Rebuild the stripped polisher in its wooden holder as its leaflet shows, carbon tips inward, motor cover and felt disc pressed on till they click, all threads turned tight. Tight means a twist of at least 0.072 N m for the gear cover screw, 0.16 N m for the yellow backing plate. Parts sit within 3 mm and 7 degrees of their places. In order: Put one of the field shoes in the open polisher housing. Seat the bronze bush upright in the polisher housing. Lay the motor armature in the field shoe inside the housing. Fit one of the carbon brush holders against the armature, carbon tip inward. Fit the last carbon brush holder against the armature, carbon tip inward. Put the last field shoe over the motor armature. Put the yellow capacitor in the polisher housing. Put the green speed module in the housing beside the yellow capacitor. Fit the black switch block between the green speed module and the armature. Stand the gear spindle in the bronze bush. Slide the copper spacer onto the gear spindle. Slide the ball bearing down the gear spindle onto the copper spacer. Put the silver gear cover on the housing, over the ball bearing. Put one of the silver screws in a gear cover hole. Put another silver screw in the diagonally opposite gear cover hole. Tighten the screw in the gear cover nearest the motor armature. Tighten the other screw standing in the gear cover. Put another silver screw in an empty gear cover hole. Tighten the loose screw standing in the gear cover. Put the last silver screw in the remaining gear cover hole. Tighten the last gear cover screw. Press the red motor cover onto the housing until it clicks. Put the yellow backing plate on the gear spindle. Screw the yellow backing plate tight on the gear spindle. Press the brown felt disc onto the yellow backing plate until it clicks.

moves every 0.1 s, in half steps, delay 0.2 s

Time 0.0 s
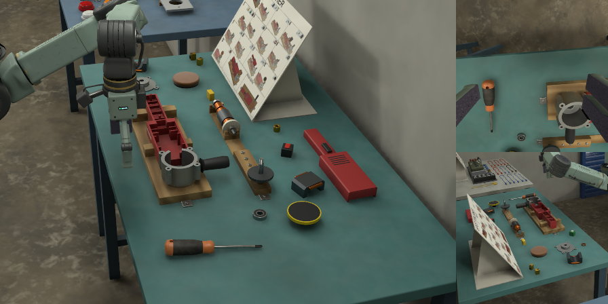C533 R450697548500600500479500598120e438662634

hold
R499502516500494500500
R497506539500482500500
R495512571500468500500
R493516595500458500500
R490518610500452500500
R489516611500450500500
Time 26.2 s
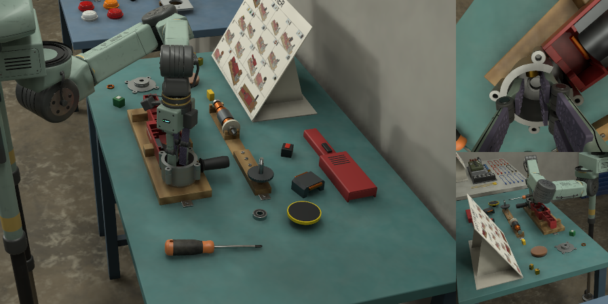C533 R473725581498600496544504590019e462682671

R500512500
R500512500
R500512500
R500510500
R499508502
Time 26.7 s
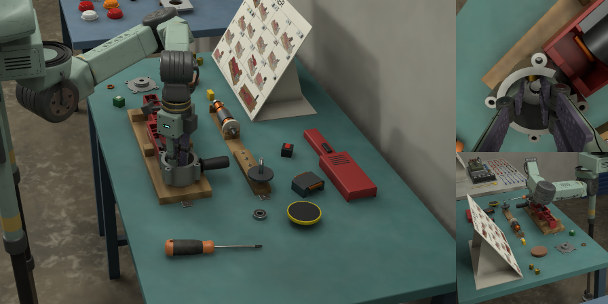C533 R473729581498600496544504589019e462684671

hold
R498502503
hold
hold
hold
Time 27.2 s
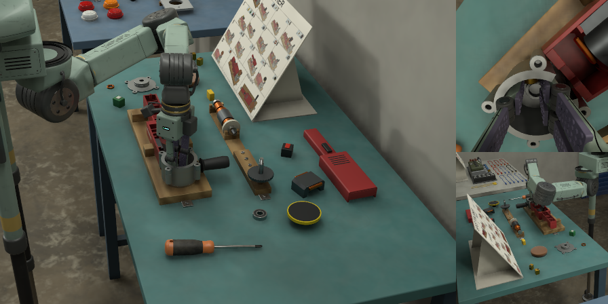C533 R473730581498600496544504590019e461685672

R498500499500500500491
hold
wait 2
R499500502
R499500502500500500493
hold
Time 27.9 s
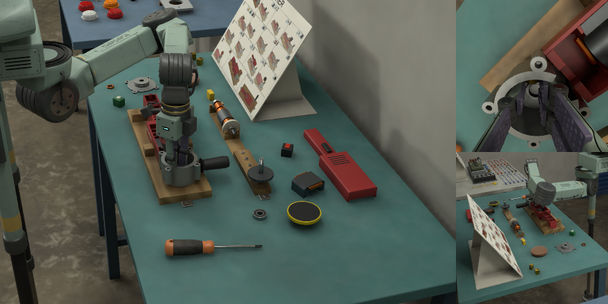C533 R473730581498600496544504589016e461685672

hold
R500498500
R500494500
R501486498
R503480499
R503472499
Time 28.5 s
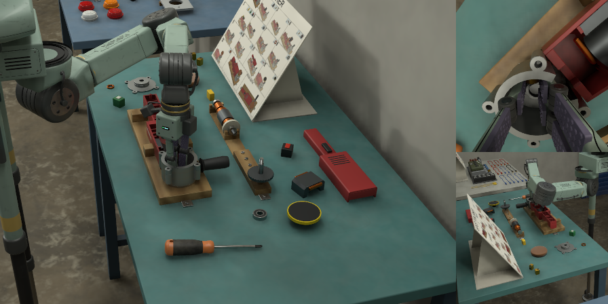C533 R473730581498600496545504589016e461684672

R503466499
R501462498
R501460498
R503462499
R503466499500500500504e491466496
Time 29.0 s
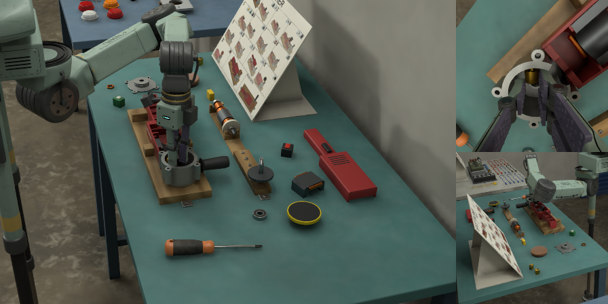C533 R473722581498600496544504589016e461681671

R501482498e488468499
R500492500
hold
hold
hold
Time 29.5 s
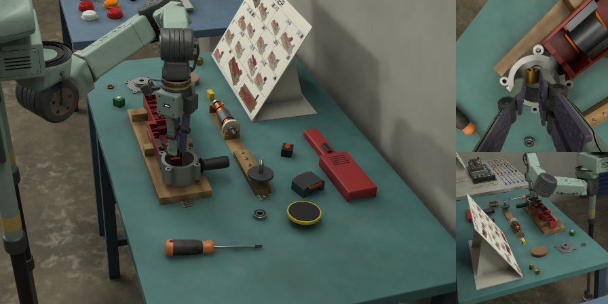C533 R474715581498600496544504589016e460675670

hold
R511488491503500495500
R527478478503500488500
R551478457494500474500
R570490441483502461500
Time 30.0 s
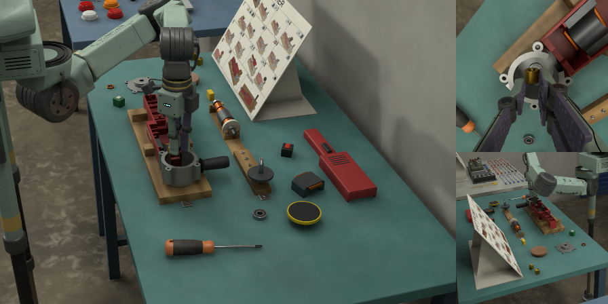C533 R475714580500600497545502590016e460674669

R581502432479502456500
R586512428477502455500
R583520428477502455500
R581528432478502458500
R581532432478502458500
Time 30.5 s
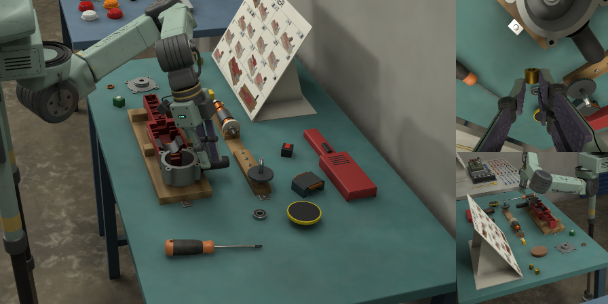C533 R494714564532593484546500589016e465672663

R581534432478502458500
R578532432476502457500
R578532432478502458500e533558474
R578532432478502458500e534568468
R574534434477500460500
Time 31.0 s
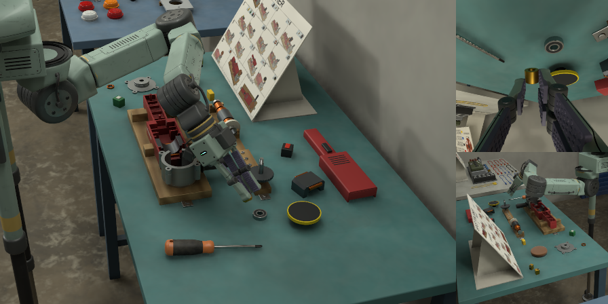C533 R515722547562571468547500589016e471679657

R562540445482502466500
R543544462487502477500
R522538479492502487500
R506528492496500495500
R500516500
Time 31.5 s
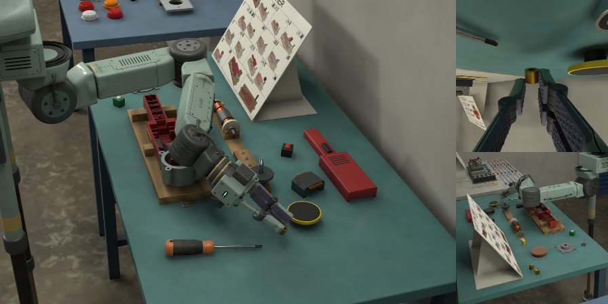C533 R531732533578547458547500588016e479696649

hold
hold
hold
R500502500
R500506500
R500508500
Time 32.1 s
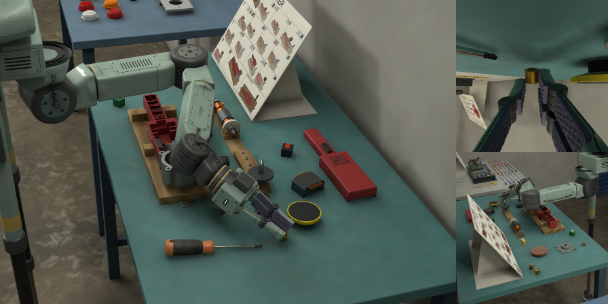C533 R531734533579545458547500588016e479700649

R500508500
R500506500
R500504500
R500504500
R500506500
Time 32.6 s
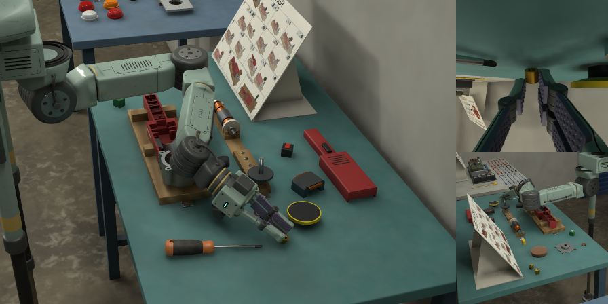C533 R531736533579545458547500588016e479701649

hold
hold
hold
hold
R500500500500500500518
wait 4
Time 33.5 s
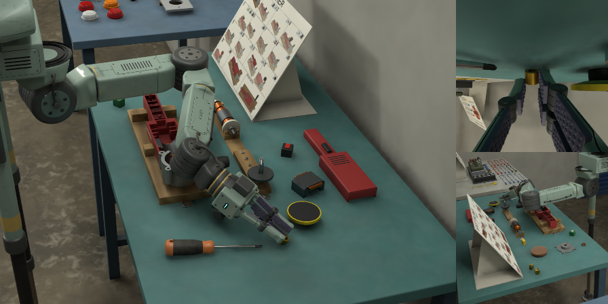C533 R531737533579545458547500588016e479701649

hold
hold
hold
hold
hold
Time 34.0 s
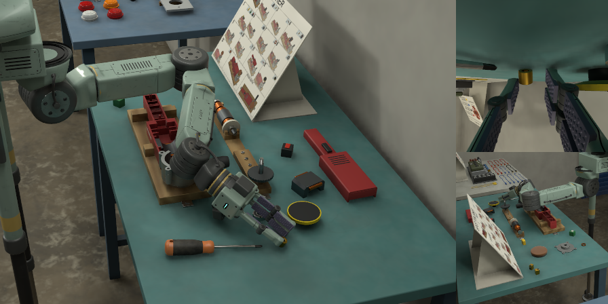C533 R531737533579545458547500588034e479701649

R501486498503500507500
R501472498507500515500
R505466496515500527500
R506476495522500542500
R506484492527500550500e511432452
